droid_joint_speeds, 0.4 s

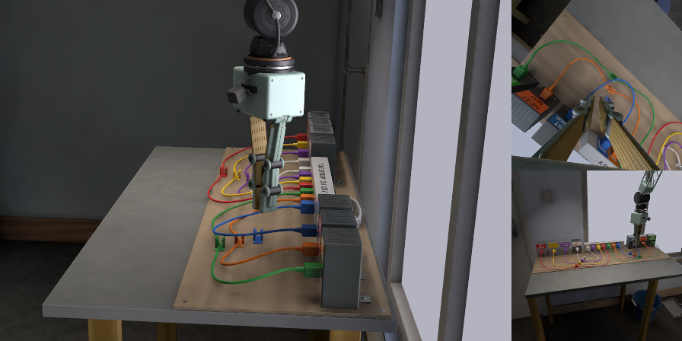R joints -13 49 105 0 26 -23, 781 169 906, 0 0 -100, -58 82 0, 12. Torso joints 222. Base. Camera 820 -1160 1330, -4 96 -27, 100 5 3

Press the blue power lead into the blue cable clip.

[-0.06, -0.04, 0.15, -0.02, -0.12, -0.62, 0.93, 0.000, 0.000, 0.000, 0.000]
